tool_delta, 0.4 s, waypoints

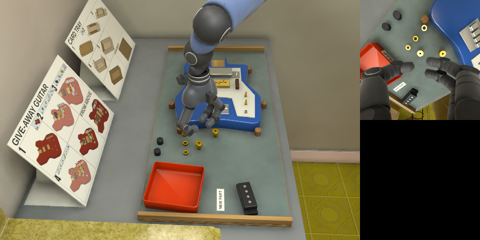R 25 800 852, 1 100 -1, 76 0 65, 23, tips 0 -24 159, 15 22 160, -15 22 160. Base. Camera 911, -3 67 74, 100 5 0

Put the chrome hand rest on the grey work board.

R500500491500500500501t500500500i500501500m500500500 B500500500
